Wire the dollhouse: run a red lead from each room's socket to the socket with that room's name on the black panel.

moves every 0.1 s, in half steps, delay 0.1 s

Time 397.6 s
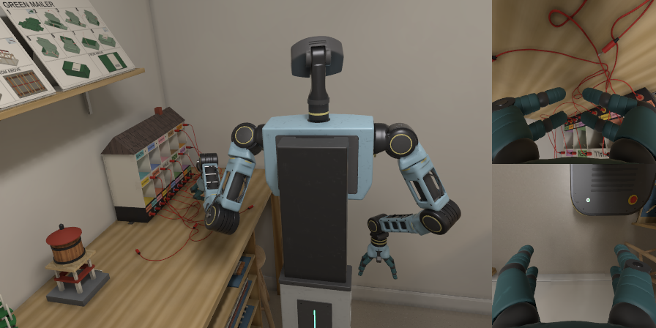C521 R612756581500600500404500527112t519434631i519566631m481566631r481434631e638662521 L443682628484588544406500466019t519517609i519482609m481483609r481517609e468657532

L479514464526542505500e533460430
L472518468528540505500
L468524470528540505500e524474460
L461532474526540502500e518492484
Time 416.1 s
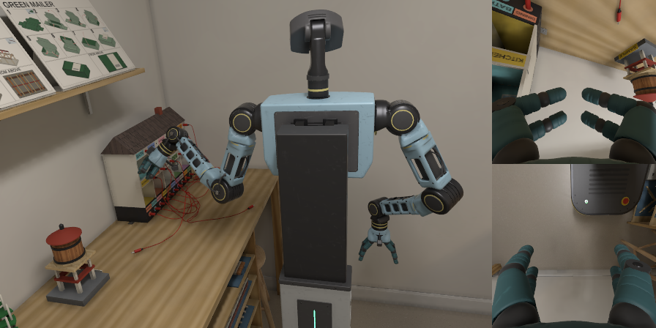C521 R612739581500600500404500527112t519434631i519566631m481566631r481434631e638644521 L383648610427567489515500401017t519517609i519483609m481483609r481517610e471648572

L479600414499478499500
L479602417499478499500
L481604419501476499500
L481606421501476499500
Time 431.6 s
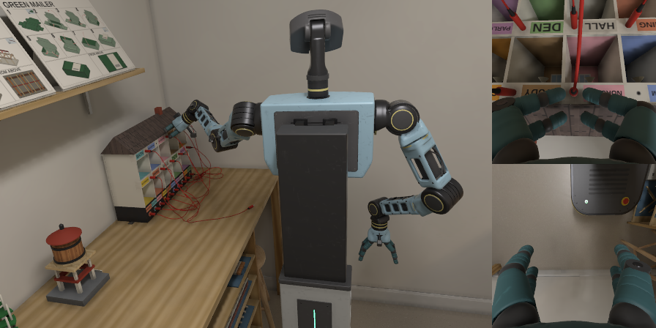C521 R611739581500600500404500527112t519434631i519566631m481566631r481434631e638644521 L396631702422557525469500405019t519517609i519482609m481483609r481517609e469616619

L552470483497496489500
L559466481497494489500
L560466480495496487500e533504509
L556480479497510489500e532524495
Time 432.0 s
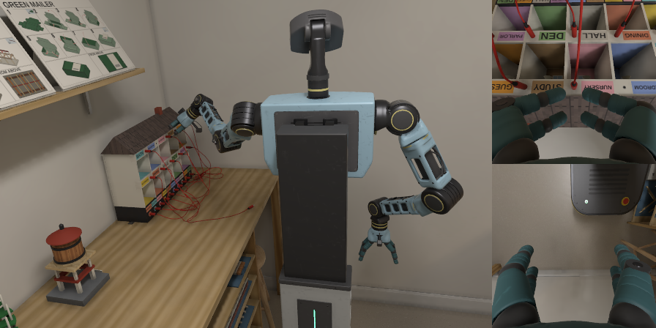C521 R612739581500600500404500527112t519434631i519566631m481566631r481434631e638644521 L404627700424562523471500404018t519517609i519482609m481483609r481517609e473617620

L552494477498526493500
L550510473498540496500
L553518470499546499500
L556526467499548499500
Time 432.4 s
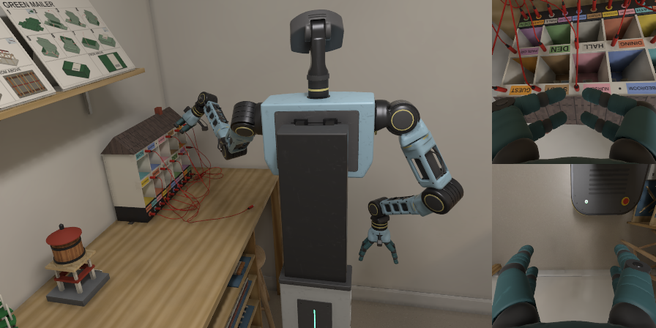C521 R612739581500600500404500527112t519434631i519566631m481566631r481434631e638644521 L413626697431565532457500410018t519517609i519482609m481483609r481517609e477624617

L560530466500546500500
L561534464500546500500
L565538463499546499500
L567544458499548499500
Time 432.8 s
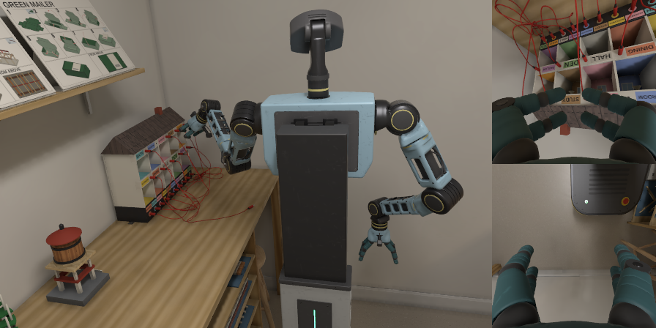C521 R612739581500600500404500527112t519434631i519566631m481566631r481434631e638644521 L423631692443565549435500424018t519517609i519482609m481483609r481517609e480635607

L570548458499548499500
L569552456499548499500
L572554455499548499500
L574558454499548499500
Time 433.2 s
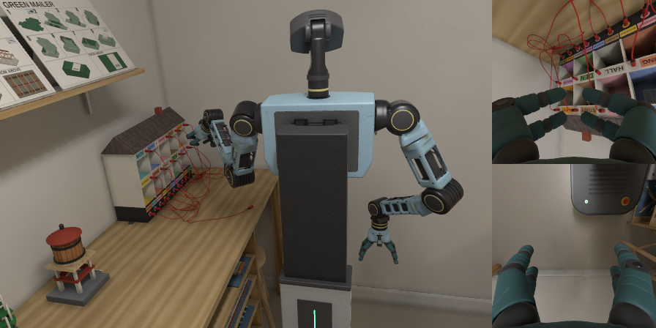C521 R612739581500600500404500527112t519434631i519566631m481566631r481434631e638644521 L435639686458566563417500444018t519517609i519482609m481483609r481517609e483644594

L575562453499548499500e517532412
L576564451497548500500
L576566451497548500500
L575568450499548499500
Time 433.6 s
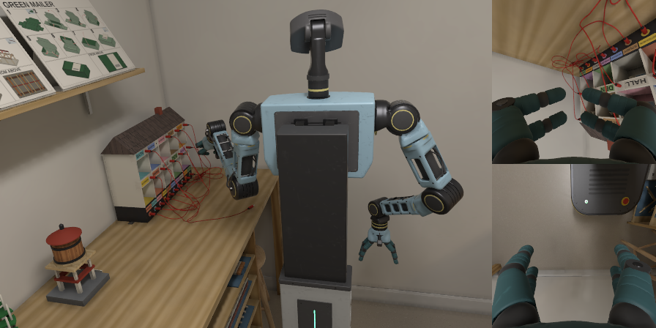C521 R612739581500600500404500527112t519434631i519566631m481566631r481434631e638644521 L448649678476567571405499469018t519517609i519482609m481483609r481517609e485650579

L575572450497548497500
L574572451497548497500e500502415
L574572451499548499500e499498422
L571574451499548499500e495494427
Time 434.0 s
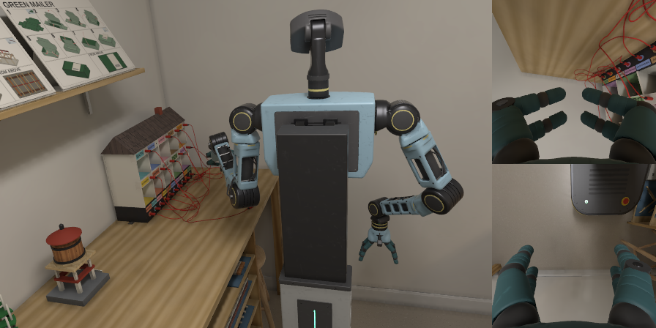C521 R612739581500600500404500527112t519434631i519566631m481566631r481434631e638644521 L461661671496568574400500495018t519517609i519482609m481483609r481517609e486652564

L569574453499548499500e488492431
L567574453499548499500e481490441
L562574454499548499500e479488450
L561574456497548500500
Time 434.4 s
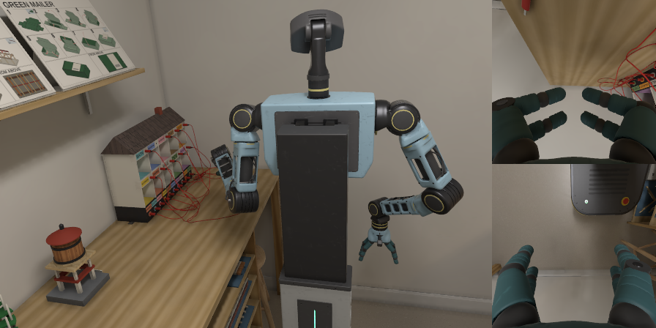C521 R612739581500600500404500527112t519434631i519566631m481566631r481434631e638644521 L473673663516568571402500522018t519517609i519482609m481483609r481517609e485651553

L557574457497548500500
L554572460497548500500
L550568462499548499500
L542562468500544500500e474494498
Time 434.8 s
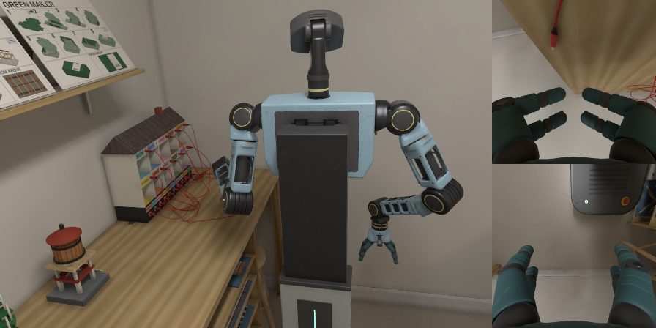C521 R612739581500600500404500527112t519434631i519566631m481566631r481434631e638644521 L483685656534569564412500548018t519517609i519482609m481483609r481517609e481649547

L533552474500538500500
L523540481499528501500
L517528485499520501500
L510516490500512500500
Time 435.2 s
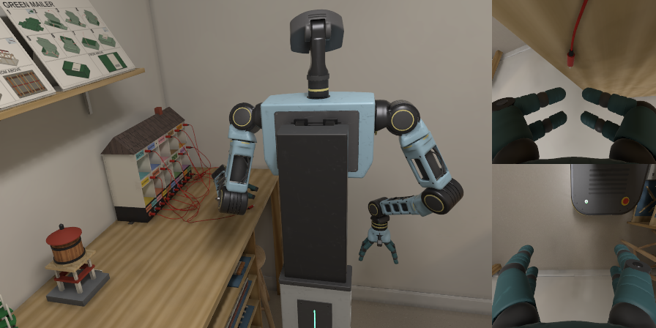C521 R612739581500600500404500527112t519434631i519566631m481566631r481434631e638644521 L489694652547569555424500565018t519517609i519482609m481483609r481517609e477648547

hold
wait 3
L500498500
L500504500
L499528501499502501500
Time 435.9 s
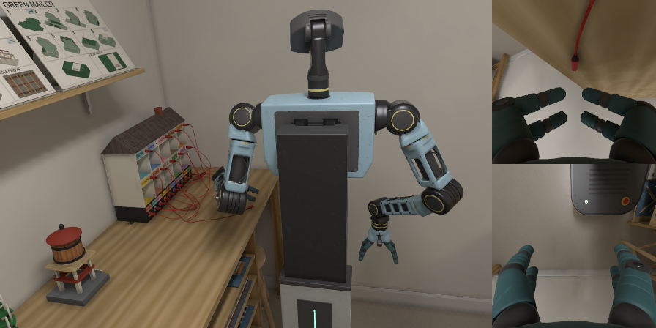C521 R612739581500600500404500527112t519434631i519566631m481566631r481434631e638644521 L490695651549569553426500568018t519517609i519482609m481483609r481517609e476648547

L499554501499504501500
L499564501
L500558500
L500542500500502500500
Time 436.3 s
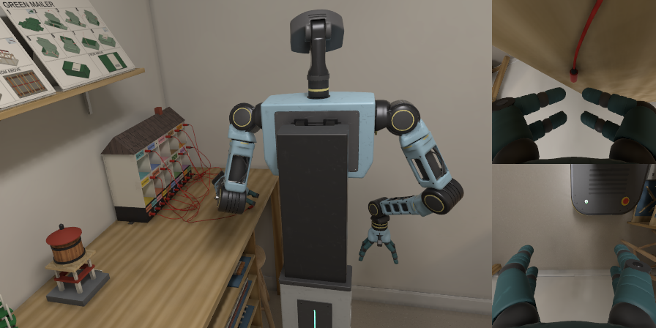C521 R612739581500600500404500527112t519434631i519566631m481566631r481434631e638644521 L489702652549570552427500569018t519517609i519482609m481483609r481517609e475648549

L500528500
hold
hold
L500502497i500501500
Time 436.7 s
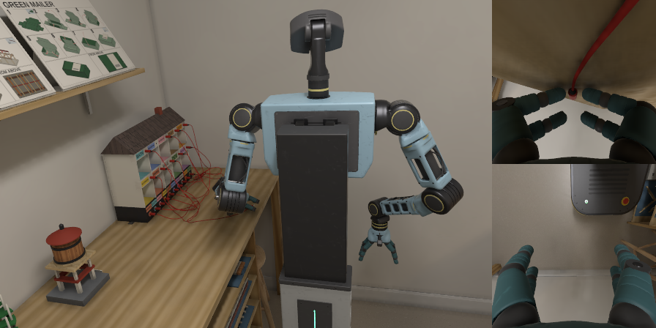C521 R612739581500600500404500527112t519434631i519566631m481566631r481434631e638644521 L489708652550570552428500569018t519517609i519482609m481483609r481517609e475649551

Lt500495500i500505500m500505500r500495500
hold
Lr500495500
Lt500495500i500505500m500505500r500495500
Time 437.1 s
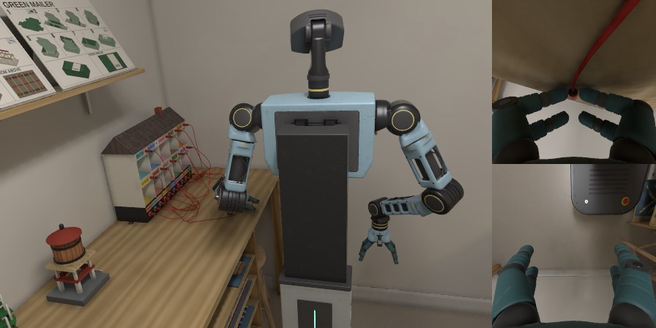C521 R612739581500600500404500527112t519434631i519566631m481566631r481434631e638644521 L489708652550570552428500569011t519513609i519486609m481487609r481513609e475649551

Lt500495500m500505500r500495500
Li500504501r500495500
Lt500496501i500504501m500505501r500495500
Lt500501500i500499500m500505500r500495500
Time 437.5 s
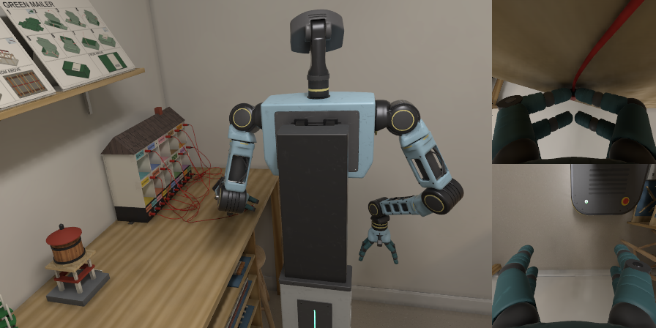C521 R612739581500600500404500527112t519434631i519566631m481566631r481434631e638644521 L489708652550570552428500569003t519509609i519490609m481491609r481508609e475649551

Lt500499499i500502499m500501499r500498499
Lt500497497i500505496m500504496r500496496
Lt500494496i500509494m500507493r500493493
Lm500508493r500492493
L500496500t500494496
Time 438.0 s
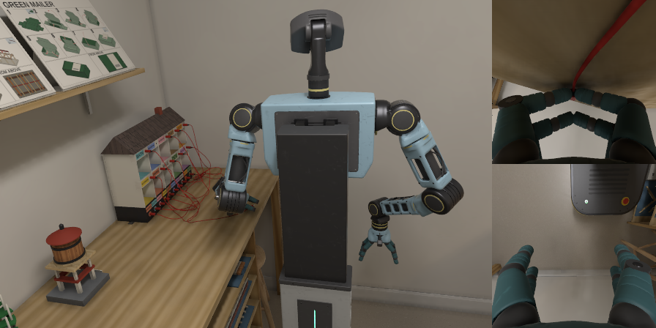C521 R612739581500600500404500527112t519434631i519566631m481566631r481434631e638644521 L489708652550570552428500569002t519508608i519490608m481494608r481505608e475649551

L500488500i500509494
L500476500e504500496
L501462499t500496497i500507496m500504497r500496497
L501454499t500497499i500504498m500502499r500498499
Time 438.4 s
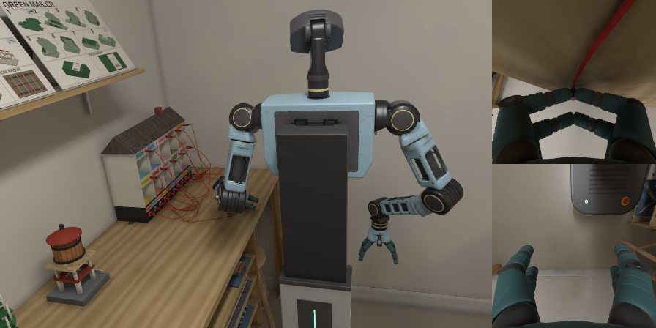C521 R612739581500600500404500527112t519434631i519566631m481566631r481434631e638644521 L489706652550570552428500569002t519508608i519490609m481494607r481505608e475648551

L501450499
L500460497
L500474497i500505497
hold
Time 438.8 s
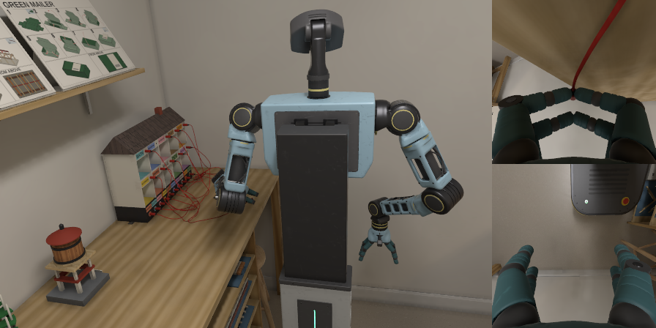C521 R612739581500600500404500527112t519434631i519566631m481566631r481434631e638644521 L490699652549570552428500569002t519508609i519490609m481493608r481506608e475648549

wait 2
L500500500
L500498500t500497497i500506496m500504497r500496497
L493490502500492500500t500495496i500509494m500507495r500493495
L485480505500482500500t500493494i500511492m500508493r500492493
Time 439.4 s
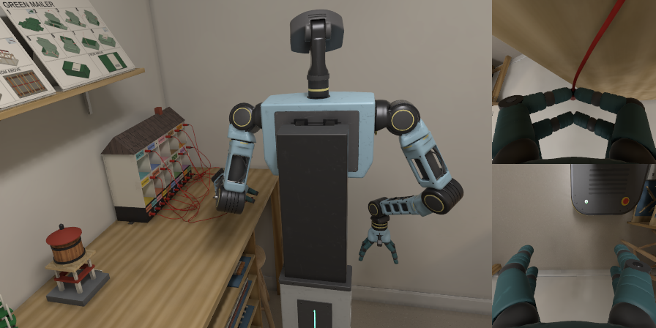C521 R612739581500600500404500527112t519434631i519566631m481566631r481434631e638644521 L489698652550570552428500569002t519508609i519490609m481493608r481506608e475648549

L471466511500468500500m500509494r500491493
L461454515500460500500e528504485
L451442520500454500500e532506489
L447434521500452500500t500492494i500512491m500509493r500491493e534508496
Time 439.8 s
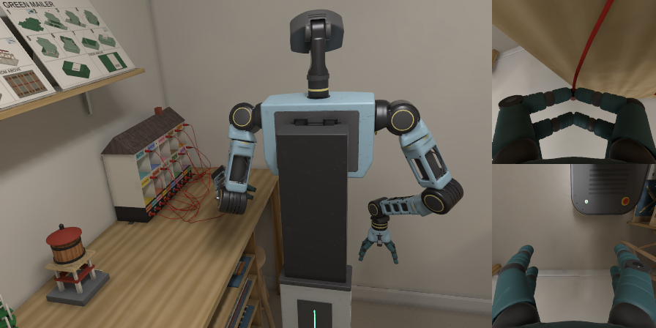C521 R612739581500600500404500527112t519434631i519566631m481566631r481434631e638644521 L485693654542570558419500558002t519508609i519490609m481494608r481505608e477648547

L441428522500450500500t500491493i500514489m500511491r500489491e531508502
L437426523501450501500t500490491i500516486m500513488r500487488e529508510
L433422525501450501500t500488490i500518484m500515487r500485487e526508522
L430420525501450501500t500487489i500519482m500516485r500484485e522510532
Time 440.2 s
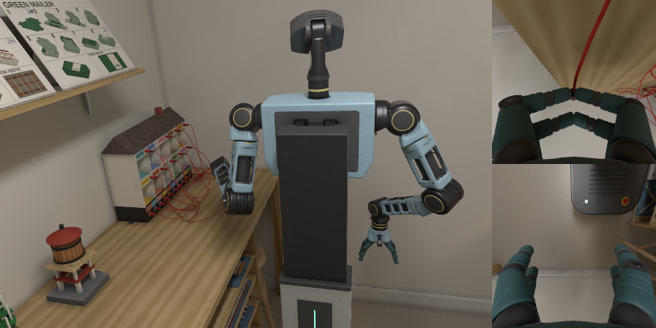C521 R612739581500600500404500527112t519434631i519566631m481566631r481434631e638644521 L476682658524570567406500534002t519508609i519490609m481495607r481505607e482649547

L427416525500450500500t500486487i500521479m500517483r500483482e517510543
L426416526500450500500e513510553
L423414526500450500500e506510563
L420412526501450501500r500483483e501506572
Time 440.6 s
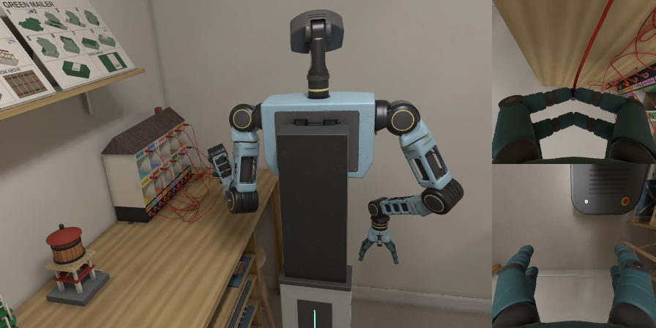C521 R612739581500600500404500527112t519434631i519566631m481566631r481434631e638644521 L463669662505570571400500506002t519508609i519490609m481495607r481504607e485651553

L420412526501450501500
L417412526501450501500
L419414525500450500500
L419414525499450501500
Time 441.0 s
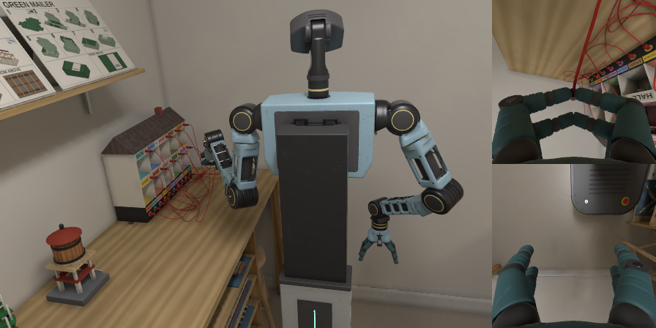C521 R612739581500600500404500527112t519434631i519566631m481566631r481434631e638644521 L450655667484570570402500478002t519508609i519490609m481495607r481504607e484651565

L417416524499450501500
L417418524500450503500e476474595
L419422522501450501500
L423426521501450501500
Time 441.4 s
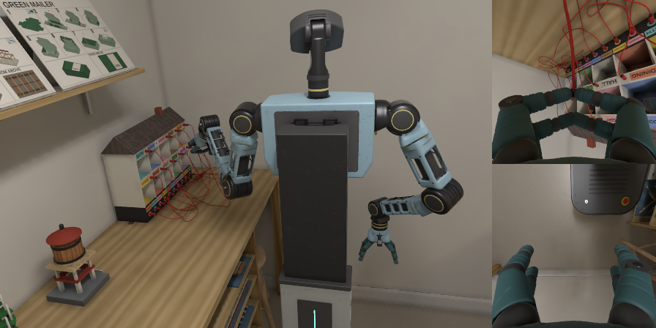C521 R612739581500600500404500527112t519434631i519566631m481566631r481434631e638644521 L435641671465570562413500451002t519508609i519490609m481495607r481504607e479648581

L424430519501450501500
L426434518500452503500
L428440518500452503500
L430446516499452501500
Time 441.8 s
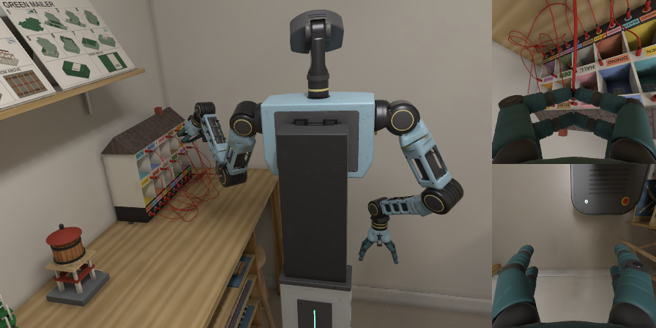C521 R612739581500600500404500527112t519434631i519566631m481566631r481434631e638644521 L422629674449570550430500429002t519508609i519490609m481495607r481504607e475642595

L434454515500450500500
L438460513501452501500
L448470509501456501500
L458478507500462503500
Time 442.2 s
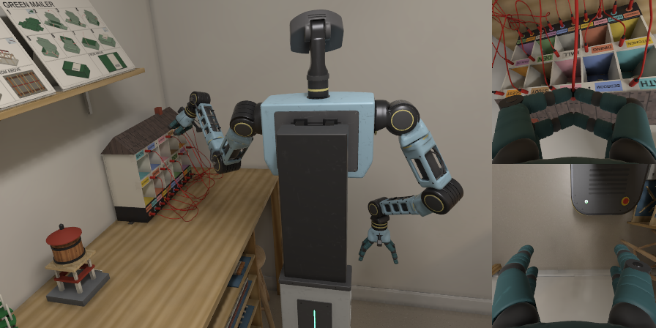C521 R612739581500600500404500527112t519434631i519566631m481566631r481434631e638644521 L410621677437570533453500412002t519508609i519490609m481495607r481504607e470633606

L469486504501470501500
L479490502501478501500t500487489i500520481m500516485r500484485
Lt500490492i500517486m500513489r500487489
Lt500492494i500513490m500509493r500491493
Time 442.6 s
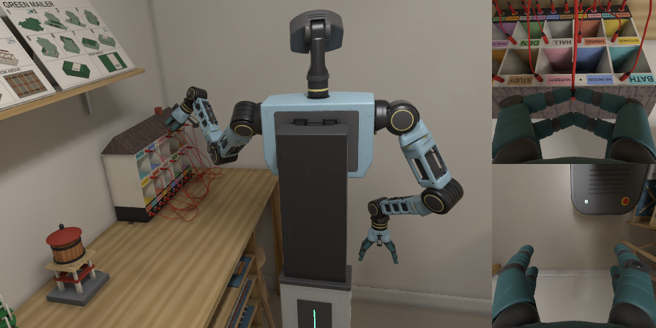C521 R612739581500600500404500527112t519434631i519566631m481566631r481434631e638644521 L404619678431570521471500404002t519508609i519490609m481495607r481504607e468626611

L500498497t500493495i500511491m500507494r500492494
hold
Lm500508494
hold
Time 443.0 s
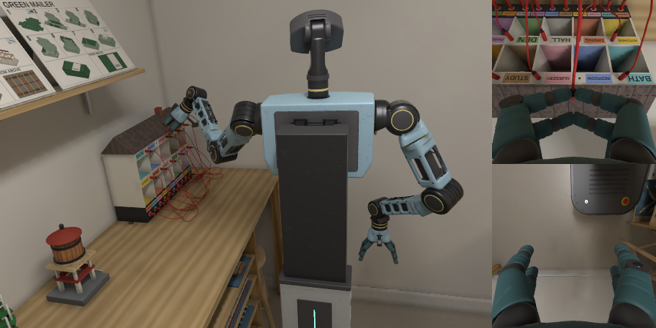C521 R612739581500600500404500527112t519434631i519566631m481566631r481434631e638644521 L403618678431569519473500404002t519508609i519490609m481494608r481505608e468626612

hold
hold
L500502497
L494520495
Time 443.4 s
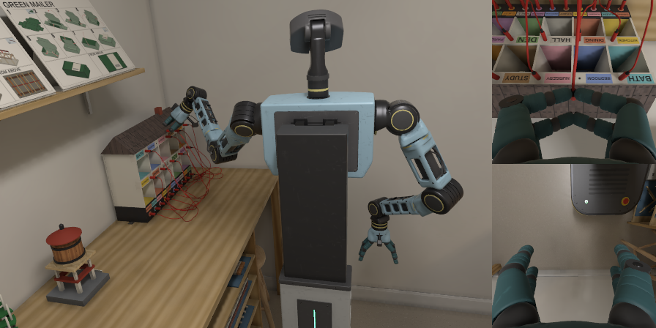C521 R612739581500600500404500527112t519434631i519566631m481566631r481434631e638644521 L403618678431569519473500404002t519508609i519490609m481494608r481505608e468626612

L484542493499500499500
L473556491500502497500
L466558490500502497500
L464550491
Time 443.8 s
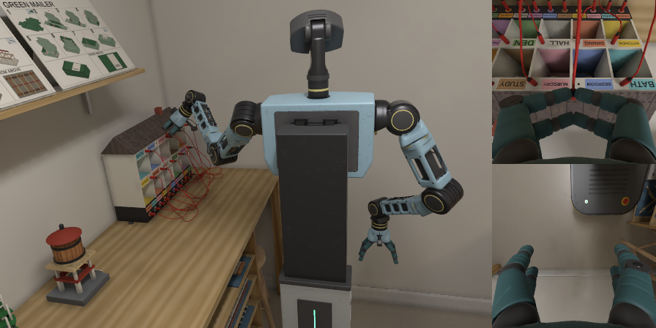C521 R612739581500600500404500527112t519434631i519566631m481566631r481434631e638644521 L401624677431570519473499404002t519508609i519490609m481494608r481505608e467628610

L466538493
L473524497i500513490m500509492r500491492
L479514499i500512491m500508493r500492493
L486506500
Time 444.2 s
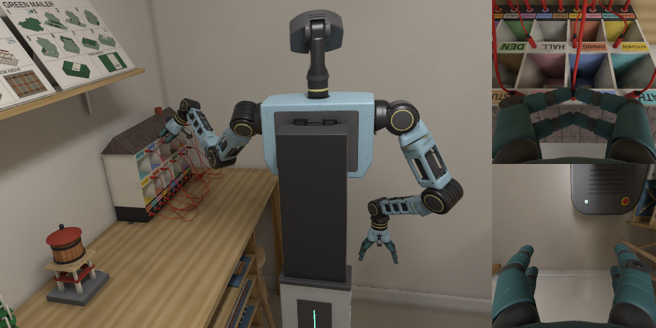C521 R611739581500600500404500527112t519434631i519566631m481566631r481434631e638644521 L395632677432570520472500404002t519508609i519490609m481494608r481505608e466629607

L490500499499500499500m500508494
L490498499
L489496500
L487498502
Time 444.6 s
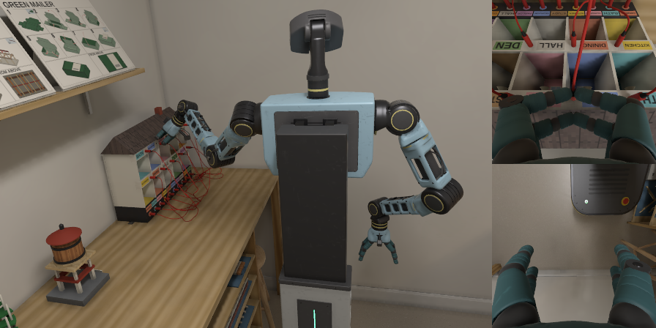C521 R612739581500600500404500527112t519434631i519566631m481566631r481434631e638644521 L392633677432571519472499404002t519508609i519490609m481494608r481505608e465628608

L487498502
L487498502
L486498500
Lt500492494i500514489m500510492r500490492
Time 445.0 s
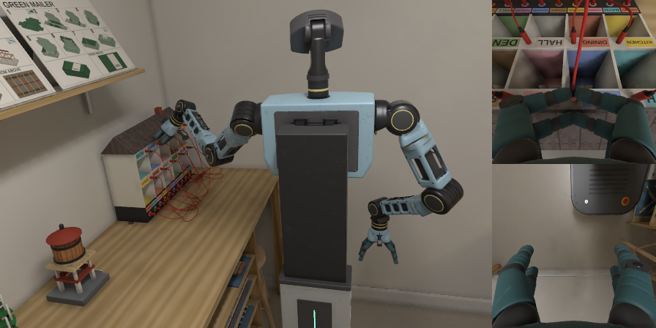C521 R612739581500600500404500527112t519434631i519566631m481566631r481434631e638644521 L390633678432571519472499404002t519508609i519490609m481494608r481505608e464627608

Lt500490493i500515487m500512490r500488490
Lt500489491i500517485m500514488r500486488
Lt500488489i500519482m500515485r500485485
Lt500487488i500520479m500517483r500483483
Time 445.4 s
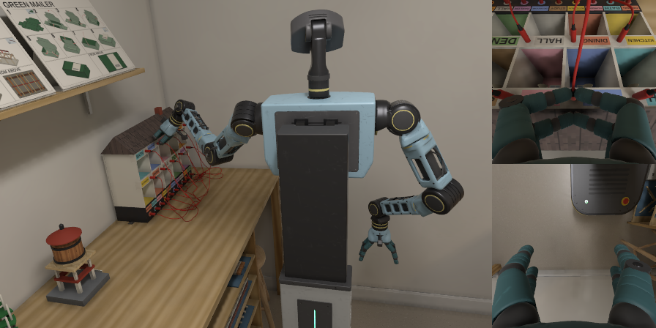C521 R612739581500600500404500527112t519434631i519566631m481566631r481434631e638644521 L389632678432571519472499404002t519508609i519490609m481494607r481504608e463626609

Lt500486487i500521478r500483482
Lm500517483
Li500521479
hold
L496498499504500507500t500484485i500523476m500519480r500481479
L496498499506500517500t500484484i500523475m500520479r500481478
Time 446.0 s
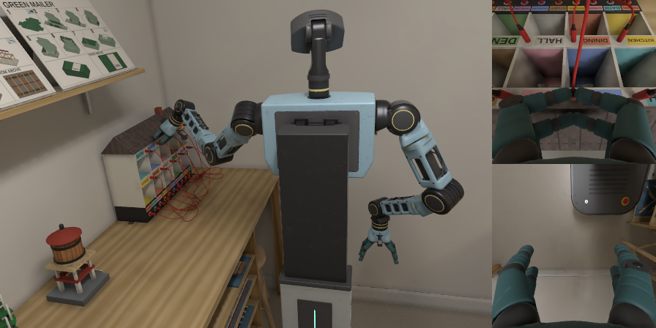C521 R612739581500600500404500527112t519434631i519566631m481566631r481434631e638644521 L389632678432571519472499404002t519508609i519490609m481495607r481504607e463626609

L496496499509500525500
L494496497509500531500
L491498497508502527500
L487500499
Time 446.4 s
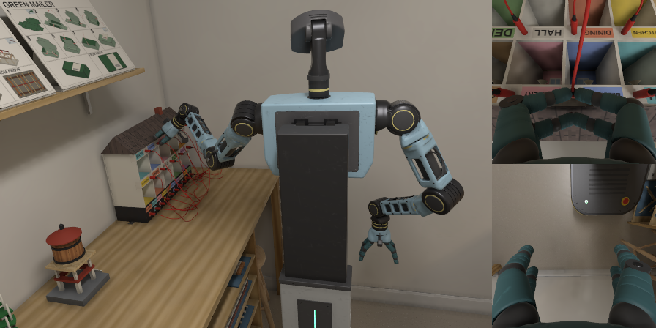C521 R612739581500600500404500527112t519434631i519566631m481566631r481434631e638644521 L389632678424560522472500404001t519508609i519490609m481495607r481504607e464630605

L482502499503500508500
L477504501
L477504501
L479502499
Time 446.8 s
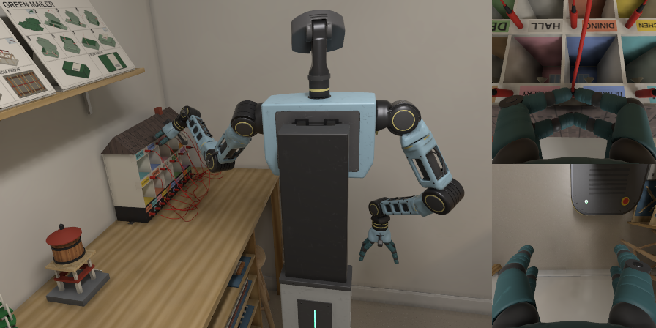C521 R612739581500600500404500527112t519434631i519566631m481566631r481434631e638644521 L388632678421556524471500404002t519508608i519490609m481495607r481504607e464632603

L477502501
L477502501
hold
L479500499
hold
